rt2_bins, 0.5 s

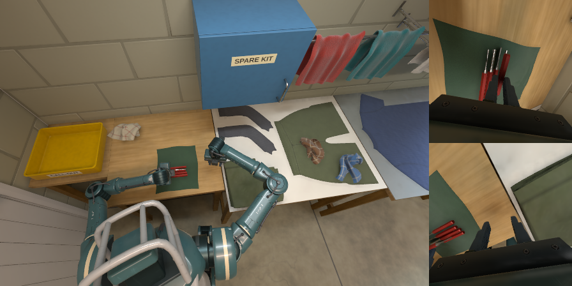R 465 -229 105, 1 1 -100, -23 -97 -1, 45. L 459 30 67, 48 1 -88, 88 0 48, 12. Base. Camera 51 -163 1080, 48 -7 -87, -10 -99 2

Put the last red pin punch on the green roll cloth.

0 128 128 128 128 128 128 150 126 115 119 128 128 128 236 128 128 128
